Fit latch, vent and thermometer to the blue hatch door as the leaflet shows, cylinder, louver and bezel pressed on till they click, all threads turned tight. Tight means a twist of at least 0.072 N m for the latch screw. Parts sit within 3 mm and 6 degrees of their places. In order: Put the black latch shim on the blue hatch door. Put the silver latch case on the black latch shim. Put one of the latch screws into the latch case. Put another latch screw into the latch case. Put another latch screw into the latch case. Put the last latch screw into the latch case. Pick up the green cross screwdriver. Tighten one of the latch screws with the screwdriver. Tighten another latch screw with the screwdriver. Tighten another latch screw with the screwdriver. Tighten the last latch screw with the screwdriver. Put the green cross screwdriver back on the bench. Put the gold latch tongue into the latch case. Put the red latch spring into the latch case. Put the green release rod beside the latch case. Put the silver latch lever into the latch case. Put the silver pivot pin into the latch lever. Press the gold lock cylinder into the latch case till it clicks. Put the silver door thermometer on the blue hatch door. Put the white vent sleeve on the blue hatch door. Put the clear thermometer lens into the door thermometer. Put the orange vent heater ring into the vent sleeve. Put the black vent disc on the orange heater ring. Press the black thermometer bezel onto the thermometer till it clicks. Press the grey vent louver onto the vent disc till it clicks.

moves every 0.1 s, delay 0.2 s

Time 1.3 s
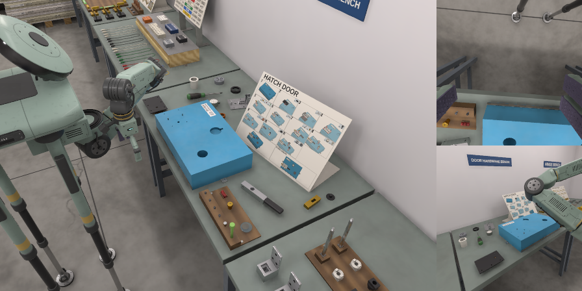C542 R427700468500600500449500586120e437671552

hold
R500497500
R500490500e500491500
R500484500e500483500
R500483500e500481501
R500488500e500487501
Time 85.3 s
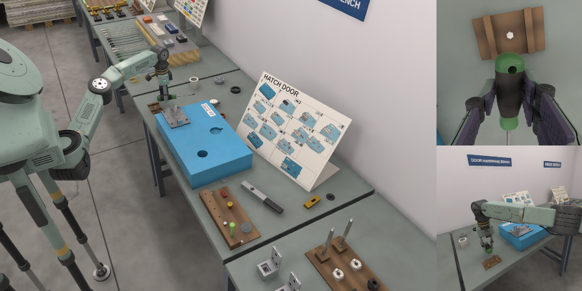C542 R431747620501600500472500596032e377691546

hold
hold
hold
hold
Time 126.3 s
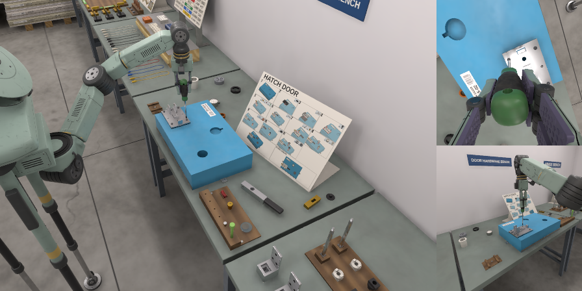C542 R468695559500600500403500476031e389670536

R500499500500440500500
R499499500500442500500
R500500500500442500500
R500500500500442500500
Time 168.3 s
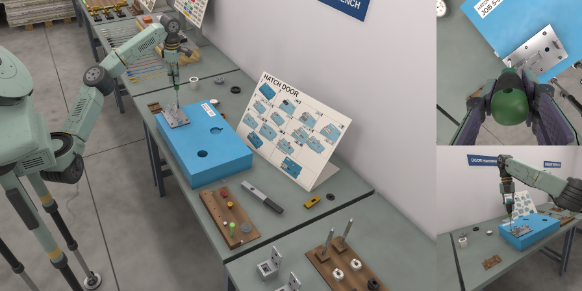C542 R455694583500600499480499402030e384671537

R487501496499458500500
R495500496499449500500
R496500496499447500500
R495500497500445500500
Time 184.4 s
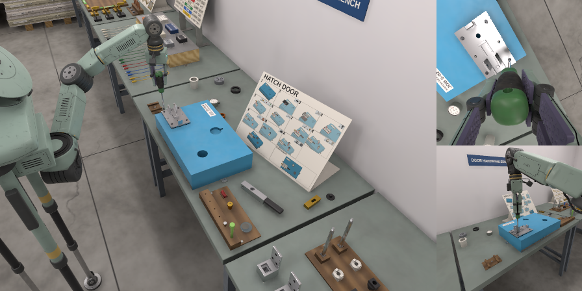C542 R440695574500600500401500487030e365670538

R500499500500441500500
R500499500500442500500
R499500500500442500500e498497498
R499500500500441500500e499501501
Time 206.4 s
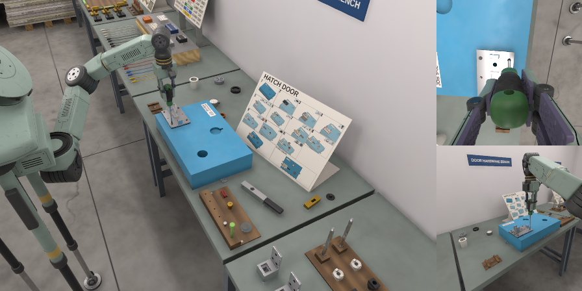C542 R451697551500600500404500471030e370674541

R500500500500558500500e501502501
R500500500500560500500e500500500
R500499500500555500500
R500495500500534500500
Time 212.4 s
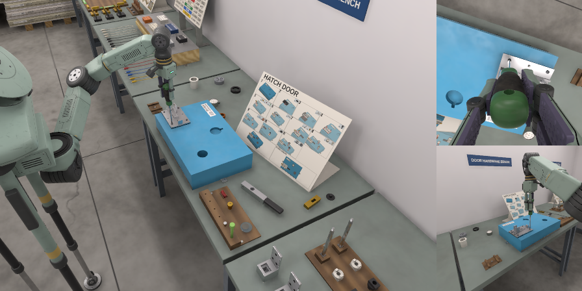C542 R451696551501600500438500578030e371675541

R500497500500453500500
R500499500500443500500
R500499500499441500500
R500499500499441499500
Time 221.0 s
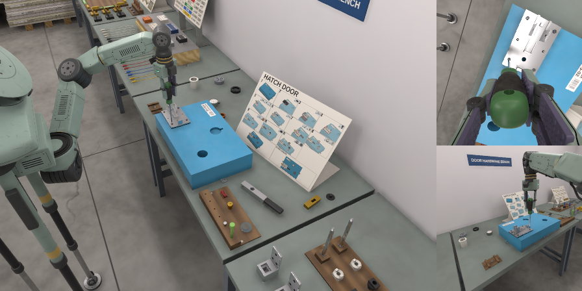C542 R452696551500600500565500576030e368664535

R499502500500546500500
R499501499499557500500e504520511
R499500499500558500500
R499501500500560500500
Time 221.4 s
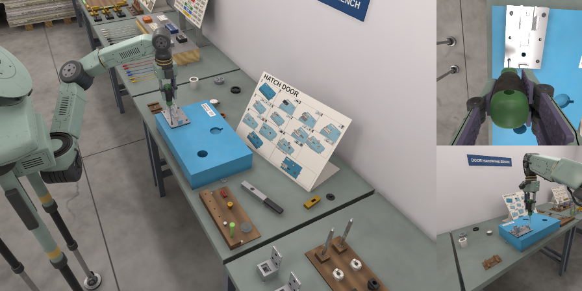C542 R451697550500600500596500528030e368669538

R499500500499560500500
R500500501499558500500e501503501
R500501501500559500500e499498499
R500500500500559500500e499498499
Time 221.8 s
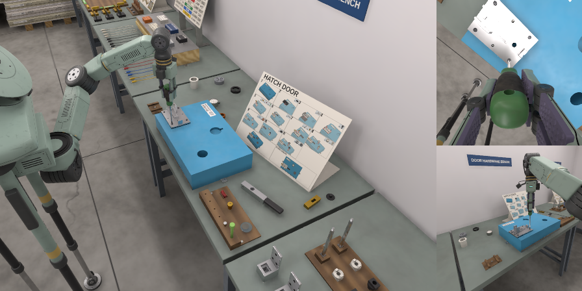C542 R451697551500600500582500442030e369674540

R500500501500558500500
R500500501500558500500e500499500
R500500500500558500500
R500500500500558499500e499500500
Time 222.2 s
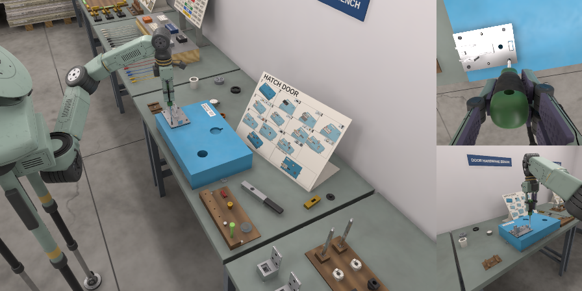C542 R451697551500600500516500401030e370674541

R501500500500559500500e500499499
R501500500500559500500e501500500
R501500500500559500500e501499500
R501500500499558500500
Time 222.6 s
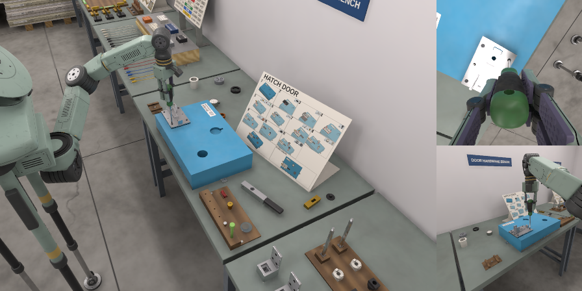C542 R451697551500600500425500433030e370674540

R500500499500558500500e499500500
R500500499500559499500e498498499
R500500500499560499500e497497498
R500499500499558500500
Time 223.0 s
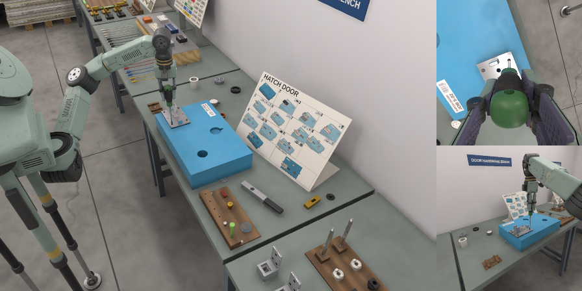C542 R451697551500600501401500517030e369674541

R500499499500555500500
R500495499500534500500
R500491500499508500500
R500493500499477500500
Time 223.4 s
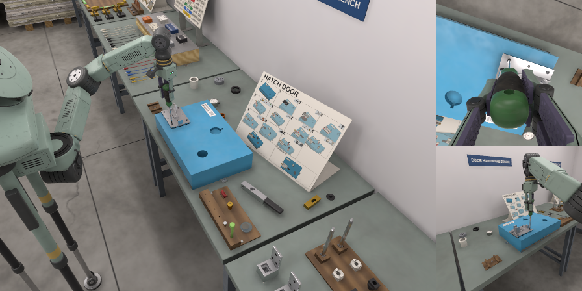C542 R451697551500600501436500577030e370676541

R500497500500453500500
R500499500500442500500e493484493
R500499501500441500500
R500500500500441500500e495488494
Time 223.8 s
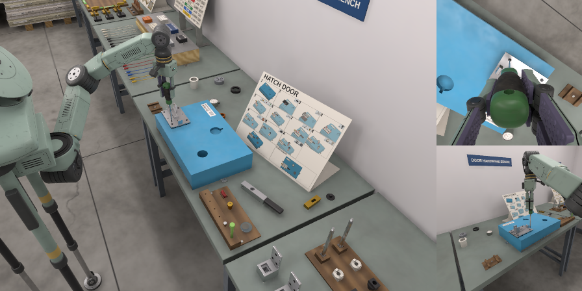C542 R451695551500600500405500532030e370671539

R500500500500440500500
R500500500500441500500
R499499500500442500500e495489493
R499499500500442500500e498497498
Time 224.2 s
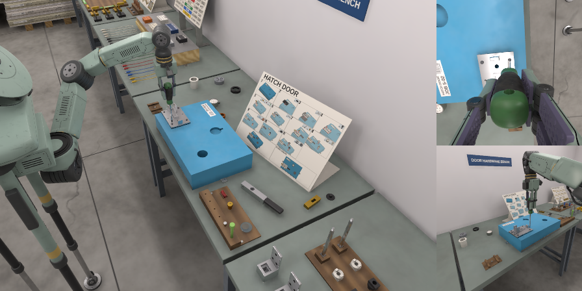C542 R452695551500600500416500445030e368665536

R500500500500442499500e500502501
R501500500500441499500e500500500
R500500500499441500500e500499500
R500499500499441500500e500498499
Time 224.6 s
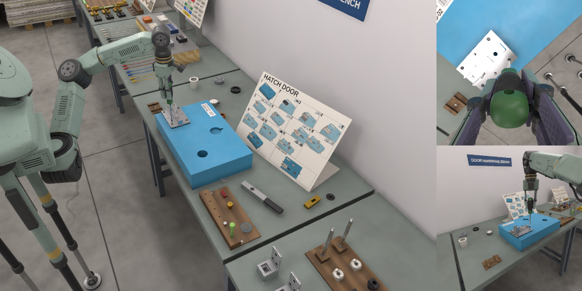C542 R451695551501600500489500401030e367664535

R500500500500441500500e501502501
R500500500500442500500e500500500
R500500500500442500500e501501501
R500499500500442500500e500498499
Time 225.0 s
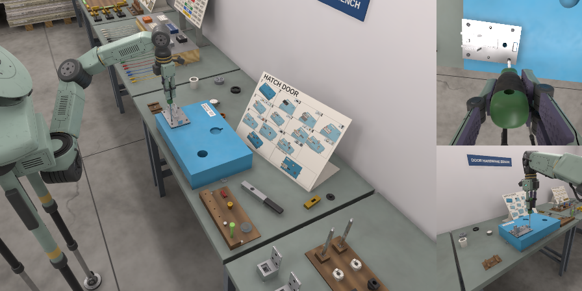C542 R451695551501600500571500430030e367664535

R500500500500440500500e500499500
R500500500500441500500e500499499
R500500500499440500500e501502501
R500499500499441500500e501500500
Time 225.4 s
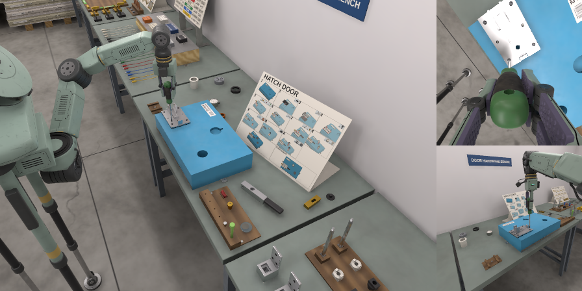C542 R451695551500600500599500512030e367664535

R500499500500445500500e500498499
R500500500500467500500
R500500500500488500500
hold
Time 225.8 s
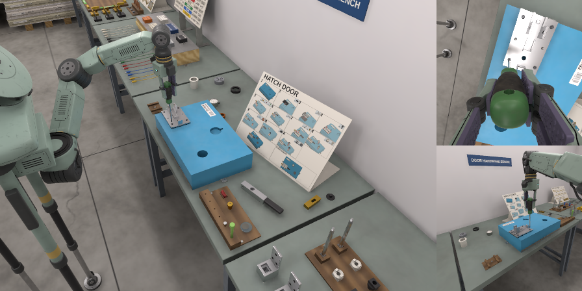C542 R451695551500600500568500574030e367664535

hold
R500505499
R501509499500504500500
R501507499500525500500
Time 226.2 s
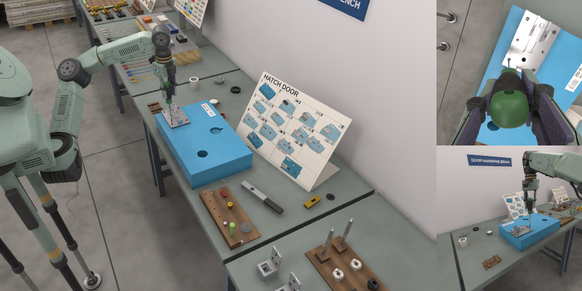C542 R451695551500600500564500577030e367663535

R500502500500547500500
R500500499500556500500
R499500500500559500500e505519510
R499501500500559500500
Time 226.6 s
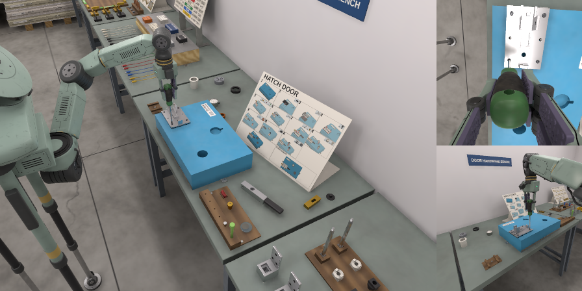C542 R452697551500600500596500528030e368669538

R499501500499559500500
R500500500500558500500e501502501
R500501500500558501500
R500500500500559500500e499498499
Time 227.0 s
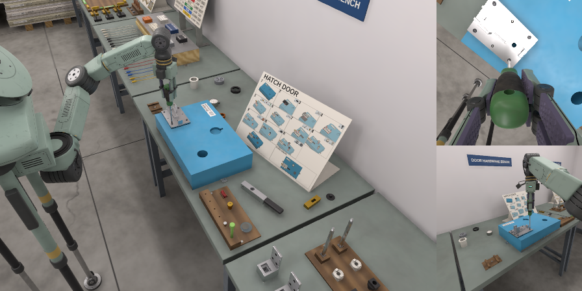C542 R451697551500600500581500442030e370674540

R500500501500558500500
R500500501500558500500e499497499
R500500501500558500500
R500500500500557500500e499499499
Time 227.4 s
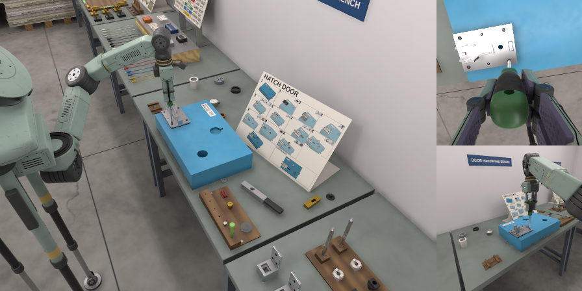C542 R451698551500600500505500400030e370674540

R501500500500559500500e501499499
R501500500500559500500e501500500
R501500500500558500500e500499500
R500500500500559500500
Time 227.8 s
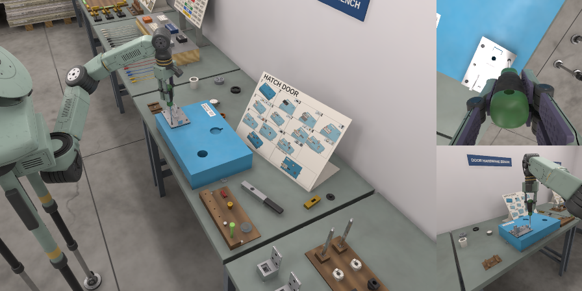C542 R451698551500600500426500433030e370674540

R500500500500558500500e499500500
R500500500500559500500
R500500500500559500500e499498499
R500500500500559500500e499498499
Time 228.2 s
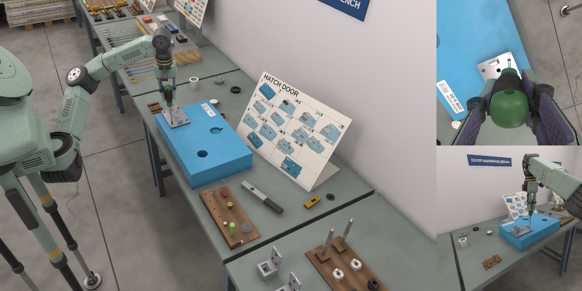C542 R451698551500600500401500516030e370675541

R500499500500555500500
R500495499500534500500
R500491500500509500500
R499492500500477500500
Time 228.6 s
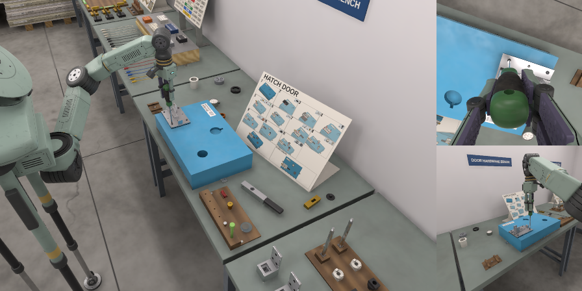C542 R452697551500600500437500578030e371675541

R500497500500453500500
R500500500500443500500
R500499500499441500500
R500499500500442499500
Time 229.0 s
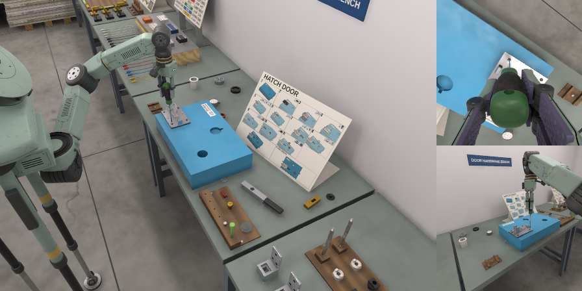C542 R451695551500600500405500532030e370671539

R500500500500442500500
R500500500500441500500
R500499500500441500500e497490494
R499499500500442500500e499498499
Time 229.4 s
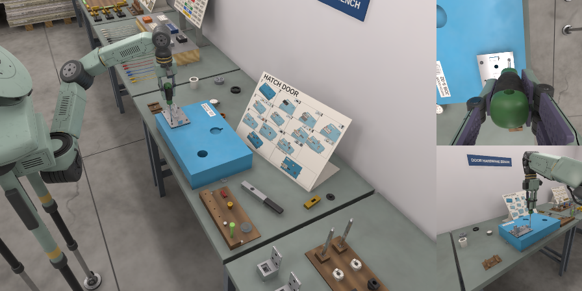C542 R452695551500600500416500446030e368665536

R500500500500442499500e500502501
R500500500500441500500e500500500
R500499500500441500500e501502501
R500499500500442500500
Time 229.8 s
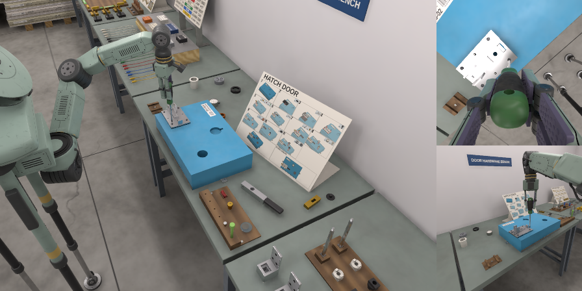C542 R451695551500600500479500402030e368664535

R500501500500442500500e500500500
R500500500500441500500e500500501
R500500500500441500500e501502502
R500499500500441500500e501502501
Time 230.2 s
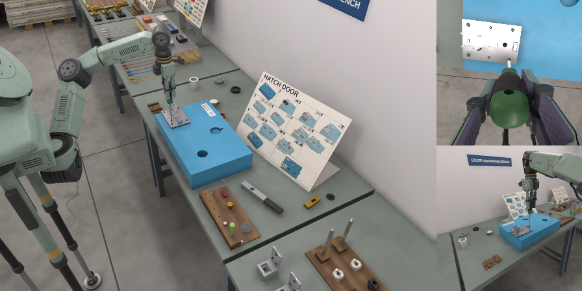C542 R451695551500600500563500422030e368664535

R500500500500442500500e500501500
R500500500500441500500e500497498
R500499500500441500500e500499500
R500499500500440500500e500499500
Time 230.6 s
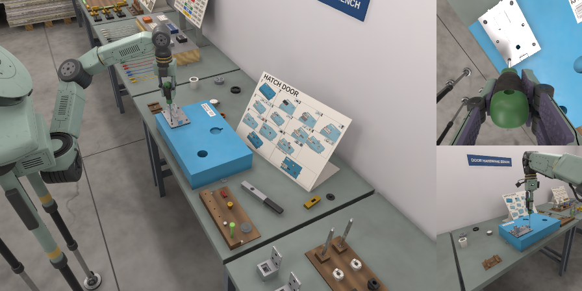C542 R451695551500600500600500500030e368664536

R500500500500446500500e501503502
R500500500500466500500e502506503
R500500500500487500500
hold
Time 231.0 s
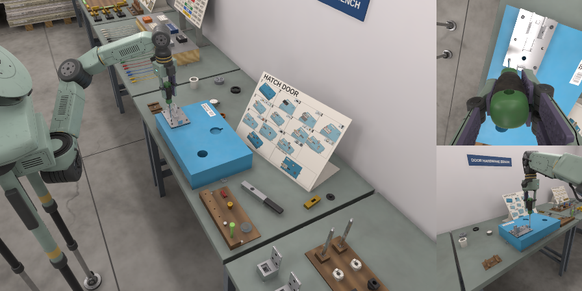C542 R451695551500600500566500575030e368665536

hold
R501501499
R502503498
R501505499
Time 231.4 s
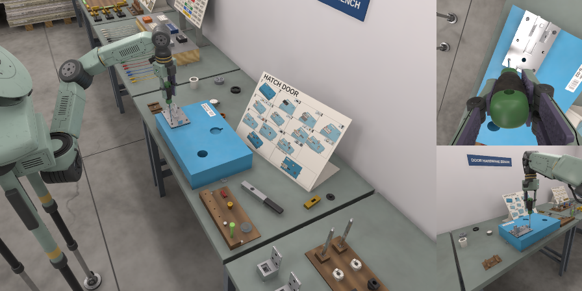C542 R452695551500600500564500576030e368665536

R500507500500503500500
R499505500500520500500
R500502500500538500500
R500500499499546500500
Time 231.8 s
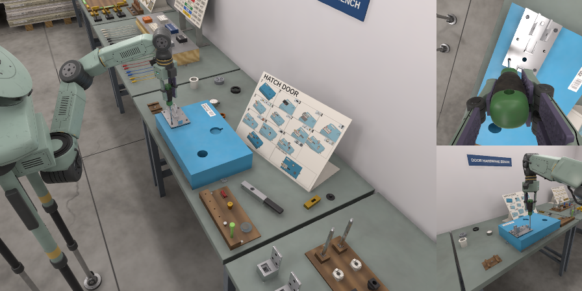C542 R452697551500600500573500568030e368667537

R499500499499547500500
R499500500499547500500
R499500500499548500500
R499500500500547500500e500504502
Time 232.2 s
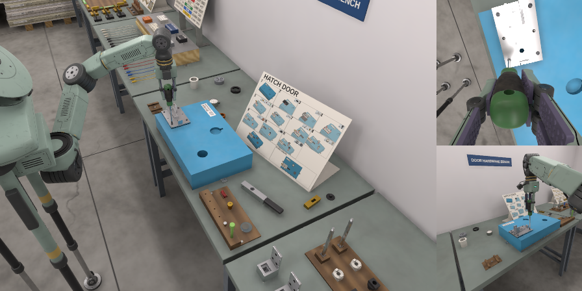C542 R451697551500600500600500503030e369672540

R499500500500544500500
R500500500500527500500
R500500500499509500500
hold
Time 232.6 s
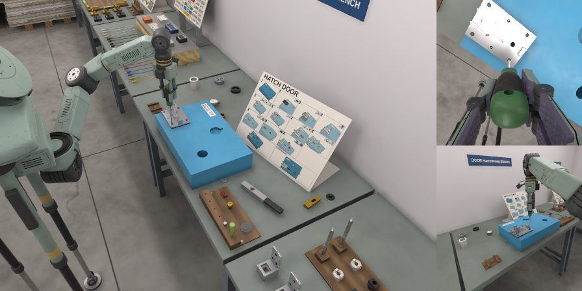C542 R451698551500600500585500447030e370674541

R500500499500500500500
R500500499500501500500
R500500500500508500500
R500500500499516500500
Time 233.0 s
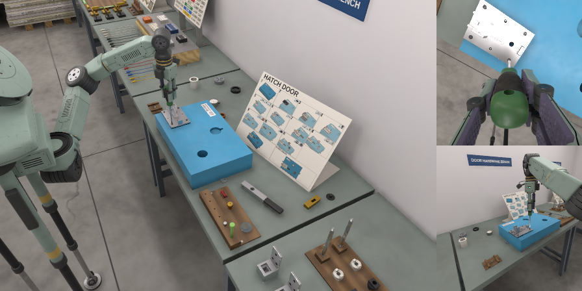C542 R451698550500600500583500445030e370674541

R500500500499520500500e500498499
R500500500500520500500e496490496
R500500500500519500500
R500500500500519500500
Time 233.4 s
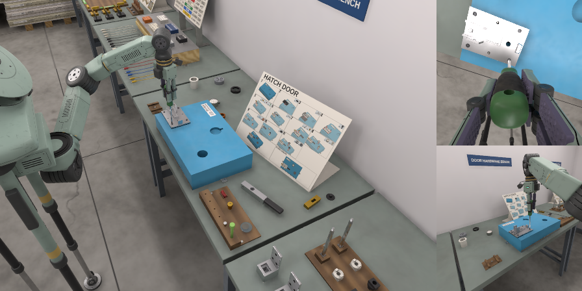C542 R451698551500600500568500427030e370675541

R500500501499519500500
R500500500499519500500
R500500500500520500500
R500500500500520500500e498496498
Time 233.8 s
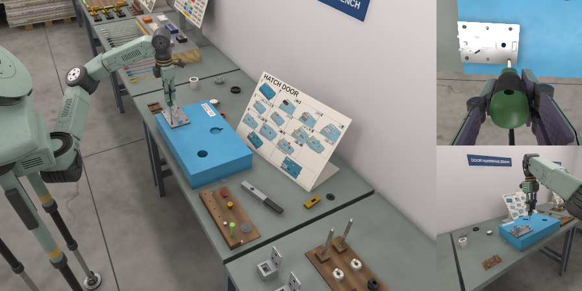C542 R451698551500600500541500409030e370675541

R500500500499519500500e496491496
R500500500500520500500
R500500500500520500500
R500500500499520500500
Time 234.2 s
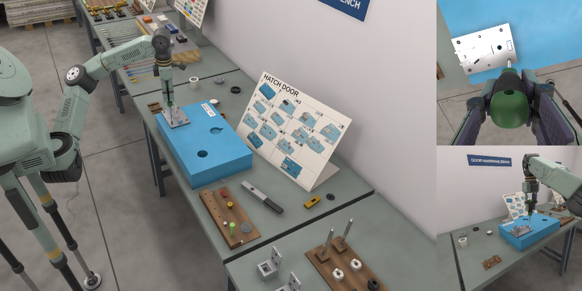C542 R451698551500600500511500401030e369673540

R500500500499519500500
R501500500500520500500
R501500500500519500500e498495497
R500500500499519500500e496492496
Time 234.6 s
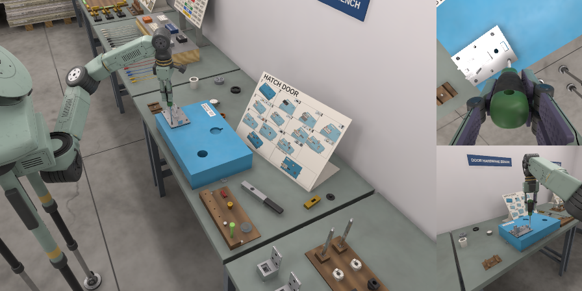C542 R451698551500600500481500402030e370675541

R500500500500520499500
R500500500500520500500
R501500500500519500500
R500500500499519500500
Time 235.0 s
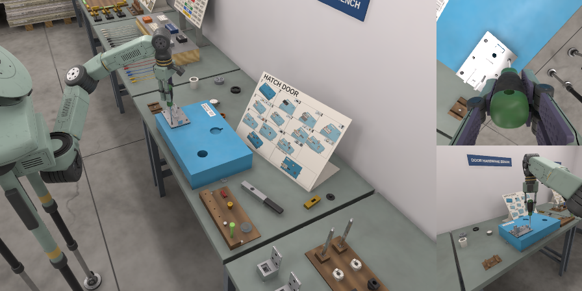C542 R451698551500600500452500412030e370674540

R500500500499520499500e500502501
R500500499500520499500e497493497
R500500499500519500500
R501500500500520500500
